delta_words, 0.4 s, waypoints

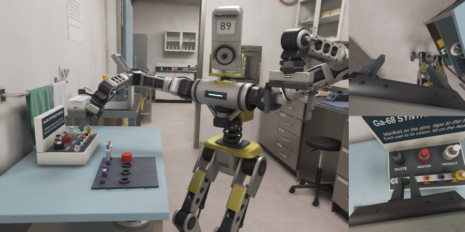R -407 315 1180, -54 84 -10, -18 0 98, 15. L 338 149 789, 0 100 0, -74 0 68, 110. Base. Camera 1268, 1 21 98, 100 -3 0

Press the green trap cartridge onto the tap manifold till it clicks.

R left 9 down 22 away 13 cw 1 close 15 L right 0 B500500500
